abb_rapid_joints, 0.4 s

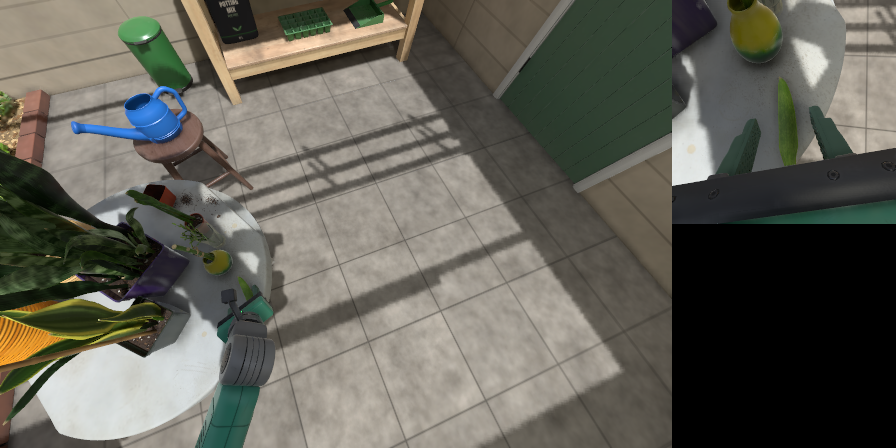R joints 44 -52 -49 138 -5 -73 123, 275 243 604, 48 42 -77, 66 -75 0, 55. Torso joints 14. Camera 256 3 1222, 36 2 -93, 5 -100 0
MoveAbsJ [43.5,-52.1,-49.4,137.6,-4.8,-73.2,122.8], vmax, fine, tool0;
g_MoveTo 55.3;
Set_torso [14.3];

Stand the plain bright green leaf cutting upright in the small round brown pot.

MoveAbsJ [32.6,-54.3,-33.0,135.4,20.8,-55.3,114.6], vmax, fine, tool0;
g_MoveTo 51.3;
